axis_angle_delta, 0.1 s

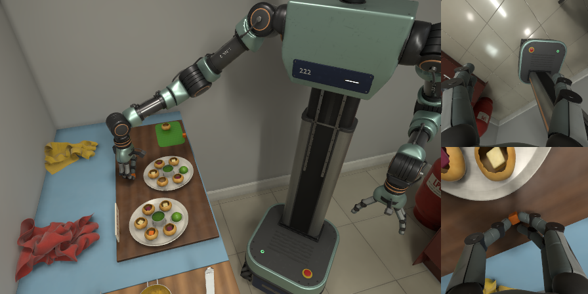R 434 -609 34, 0 0 -100, 94 33 0, 10, tips 0 -14 146, 12 14 147, -12 12 146. L 189 270 44, 0 0 -100, 0 -100 0, 126, tips 0 75 145, 12 -74 147, -12 -74 147. Base. Camera 989 134 859, -67 -40 -63, -51 86 -1

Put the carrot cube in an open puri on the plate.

right position: 0.0 0.0 0.4; gripper: 0.0; thumb: 0.0 0.3 -0.2; index: 0.0 -0.4 -0.2; middle: 0.0 0.0 -0.1
left position: 0.0 0.0 0.0
base: 0.0 0.0 0.0
